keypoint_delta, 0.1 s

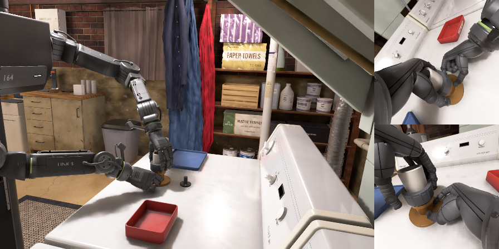R -100 411 837, 35 62 70, 90 -2 -43, 11, tips 19 22 103, 17 55 103, 5 36 61, -8 34 54, -18 33 49. L -93 358 862, -2 100 2, -63 -3 78, 67, tips 13 0 105, 18 -79 105, 4 -79 105, -10 -79 102, -23 -77 91. Base. Camera 424, 1 23 97, 100 -3 0

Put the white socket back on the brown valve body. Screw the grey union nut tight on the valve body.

R501513502491505501503506496t494496501i497505502m500500500r500500499l500500500 L504499502481502451531498543t500500500i500502500r500500500l499500500 B500500500
